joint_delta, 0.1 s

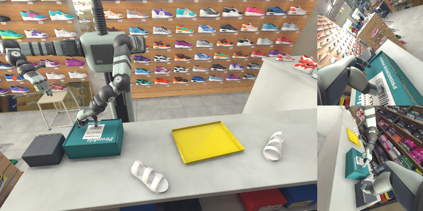R joints 106 78 93 123 50 -13 -84, 455 -215 213, 16 20 -97, 63 73 26, 12, tips 12 22 105, 13 57 106, 6 36 63, -8 34 55. L joints 112 -13 -10 57 -60 -17 -31, 578 -38 102, 3 -15 -99, -16 98 -16, 39, tips 12 -4 104, 12 -75 106, 6 -36 62, -8 -34 55. Torso joints 834. Base. Camera 1114 237 586, -80 8 -59, 11 99 -1

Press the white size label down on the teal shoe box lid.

R500497499496500500499501t500500500i500500500m500500500r500500500 L490502501492502499499501t500501500i500500500m500500500r500500500 B500500500
